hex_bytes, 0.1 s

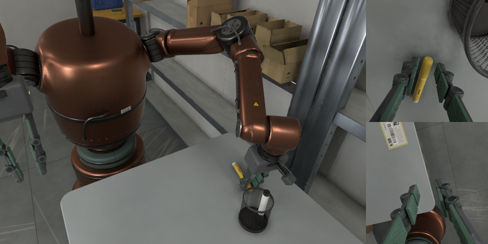R -313 399 387, 7 99 -13, -87 0 -49, 31. L 215 652 567, -8 96 25, -96 0 -29, 31. Camera 1412, 0 59 81, 100 0 0

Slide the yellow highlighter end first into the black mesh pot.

800800800800800800C67801805803800800800F1D
